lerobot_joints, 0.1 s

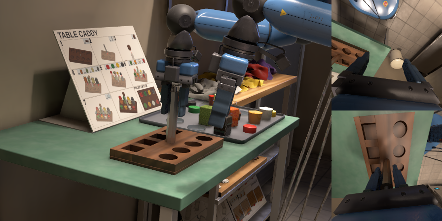R joints -31 9 86 0 -95 -57, 435 0 111, 0 1 -100, -100 4 0, 34. L joints 6 -33 134 0 -91 0, 267 238 174, 17 3 -98, -12 99 0, 94. Torso joints 830. Base. Camera 46 1284 422, 30 -93 -23, -94 -32 8
{"right_j1.pos": -31.0, "right_j2.pos": 9.2, "right_j3.pos": 86.2, "right_j4.pos": 0.4, "right_j5.pos": -94.9, "right_j6.pos": -56.6, "right_grip.pos": 36, "left_j1.pos": 6.5, "left_j2.pos": -33.5, "left_j3.pos": 134.3, "left_j4.pos": -0.3, "left_j5.pos": -90.8, "left_j6.pos": 0.5, "left_grip.pos": 100, "t1.pos": 830.2, "forward.pos": 0.0, "left.pos": 0.0, "turn_left.pos": 0.0}

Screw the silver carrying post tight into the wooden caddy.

{"right_j1.pos": -30.9, "right_j2.pos": 9.3, "right_j3.pos": 86.1, "right_j4.pos": 0.6, "right_j5.pos": -95.2, "right_j6.pos": -84.7, "right_grip.pos": 36, "left_j1.pos": 6.5, "left_j2.pos": -33.5, "left_j3.pos": 134.3, "left_j4.pos": -0.3, "left_j5.pos": -90.8, "left_j6.pos": 0.5, "left_grip.pos": 100, "t1.pos": 830.2, "forward.pos": 0.1, "left.pos": 0.2, "turn_left.pos": 0.0}
